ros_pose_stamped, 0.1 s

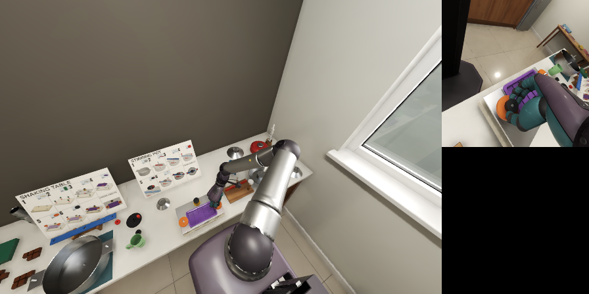R 373 -44 115, -2 0 -100, -45 89 1, 21, tips 15 27 124, 23 64 125, 6 62 125, -10 43 56, -22 42 51. Base. Camera 15 114 990, 63 -32 -71, -46 -89 0
pose: {position: {x: 0.3729, y: -0.0443, z: 0.1147}, orientation: {x: 0.233, y: -0.972, z: -0.001, w: 0.009}}
gripper: {position: 0.0213}
thumb: {thumb_x: 0.0154, thumb_y: 0.0269, thumb_z: 0.1238}
index: {index_x: 0.0234, index_y: 0.0641, index_z: 0.1253}
middle: {middle_x: 0.0061, middle_y: 0.0625, middle_z: 0.1251}
ring: {ring_x: -0.0103, ring_y: 0.0432, ring_z: 0.0561}
little: {little_x: -0.0220, little_y: 0.0421, little_z: 0.0508}
base: {forward: 0.0000, left: 0.0000, turn_left: 0.000}

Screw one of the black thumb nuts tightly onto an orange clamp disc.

pose: {position: {x: 0.3747, y: -0.0452, z: 0.1152}, orientation: {x: -0.074, y: -0.997, z: -0.004, w: 0.009}}
gripper: {position: 0.0069}
thumb: {thumb_x: 0.0164, thumb_y: 0.0399, thumb_z: 0.1207}
index: {index_x: 0.0222, index_y: 0.0554, index_z: 0.1225}
middle: {middle_x: 0.0057, middle_y: 0.0573, middle_z: 0.1230}
ring: {ring_x: -0.0106, ring_y: 0.0427, ring_z: 0.0558}
little: {little_x: -0.0213, little_y: 0.0413, little_z: 0.0515}
base: {forward: 0.0002, left: 0.0001, turn_left: 0.000}
